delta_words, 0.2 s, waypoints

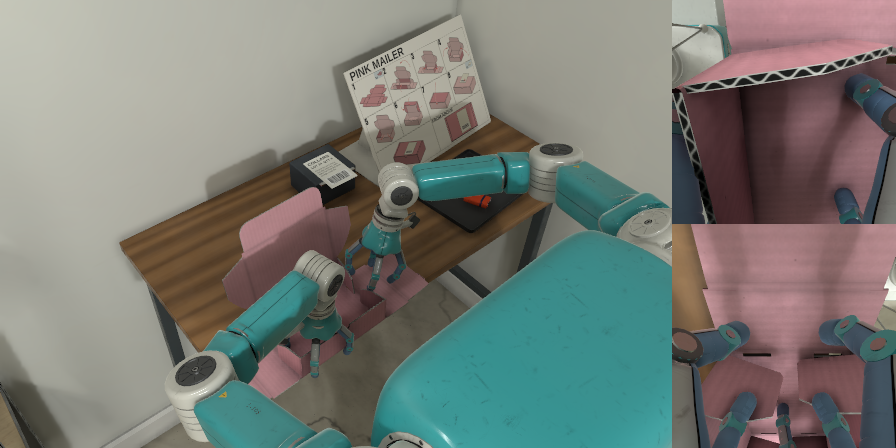R 67 989 869, -21 96 -17, -6 -19 -98, 66, tips 0 -39 123, 40 0 124, 0 40 123, -39 0 123. L -41 1029 717, -3 100 2, -100 -3 9, 101, tips 0 60 123, 55 0 124, 0 -55 123, -67 0 122. Base. Camera 1841, 0 70 72, 100 1 0

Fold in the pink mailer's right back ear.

R left 22 down 1 near 8 tipaway 0 open 1t500500500i500500500r499500500 L left 1 down 11 near 2 tipnear 2 tipright 2 close 2t500498501i500500500m500500500r506500502
